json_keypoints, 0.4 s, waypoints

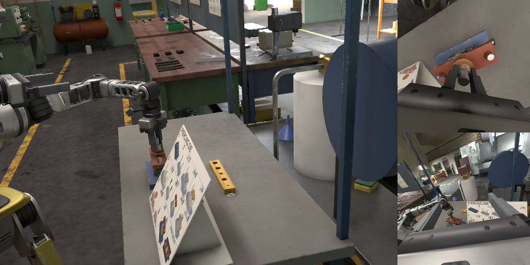R 362 87 476, 38 92 -7, 92 -38 -4, 110. L 301 494 122, 0 0 -100, -9 100 0, 28. Base. Camera 1217 -551 703, -53 76 -37, 84 54 -9
{"right": {"points": [316.8, -24.3, 484.3, 302.0, 111.2, 478.8, 422.1, 61.8, 473.0]}, "left": {"points": [301.9, 493.5, 241.8, 299.3, 517.8, 121.9, 303.5, 470.3, 121.7]}, "base": [0.0, 0.0, 0.000]}

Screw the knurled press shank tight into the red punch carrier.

{"right": {"points": [316.8, -24.2, 484.4, 301.9, 111.3, 478.9, 422.0, 61.9, 473.2]}, "left": {"points": [301.8, 493.3, 241.9, 298.7, 525.4, 122.1, 304.4, 462.9, 121.7]}}
